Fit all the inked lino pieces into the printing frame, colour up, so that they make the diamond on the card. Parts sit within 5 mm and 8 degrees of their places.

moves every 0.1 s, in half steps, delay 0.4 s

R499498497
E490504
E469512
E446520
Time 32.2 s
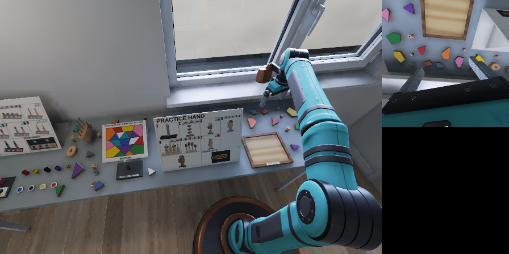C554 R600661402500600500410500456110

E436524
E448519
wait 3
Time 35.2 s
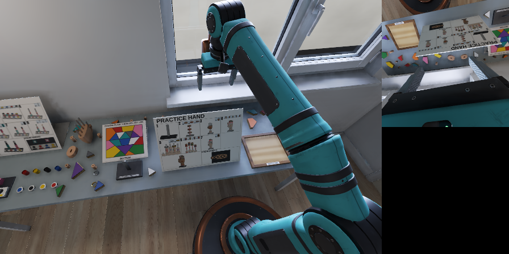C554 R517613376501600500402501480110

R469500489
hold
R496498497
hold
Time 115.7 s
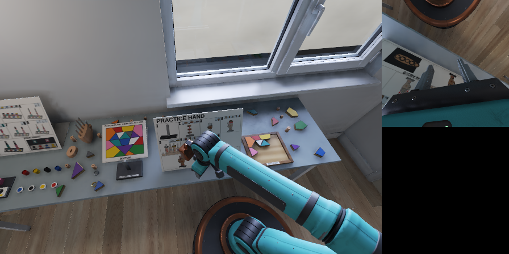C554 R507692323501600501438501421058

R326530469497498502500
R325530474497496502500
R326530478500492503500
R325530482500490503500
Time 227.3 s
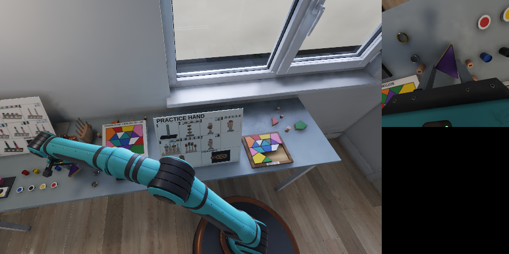C554 R357712338500600501400500492049

R557468488
R595448485500502502500
R622436483500504500500
R644430485500506500500
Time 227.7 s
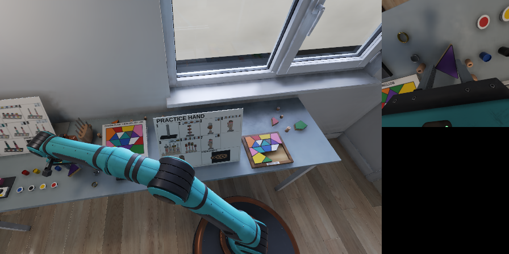C554 R357711338500600500400500492049

R655426484500506500500
R663424488500506500500
R665424490500508498500
R669434491500508498500
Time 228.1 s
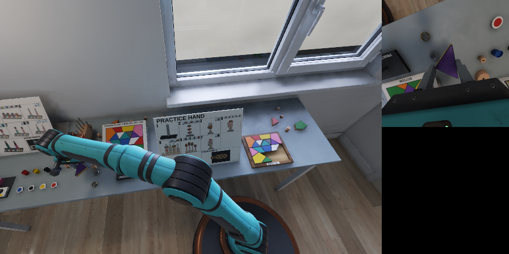C554 R375702336500600500400500494049

R672448491500510498500
R676468495500510498500
R680484494500512498500
R680496498500512498500
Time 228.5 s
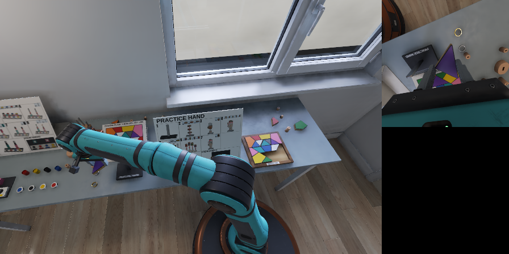C554 R399692334499600501400499498049

R680500499500512498500
R680502501500514498500
R681504504500516500500
R679506505500518500500
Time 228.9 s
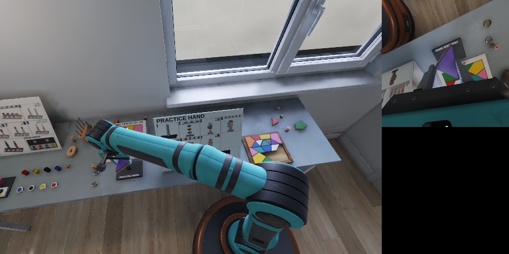C554 R432687333500600500400500505049

R678508508500520500500
R677510510502522498500
R676512511502524498500
R676512513502526498500
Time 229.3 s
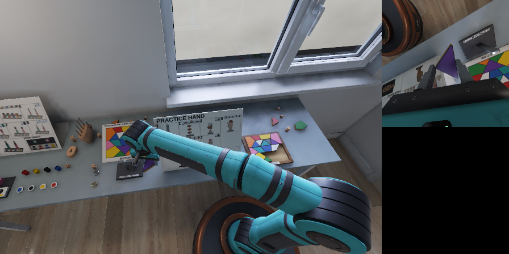C554 R462688334499600500401499514049

R674512514500530498500
R673510516499534498500
R670510518501538497500
R666510520501540497500
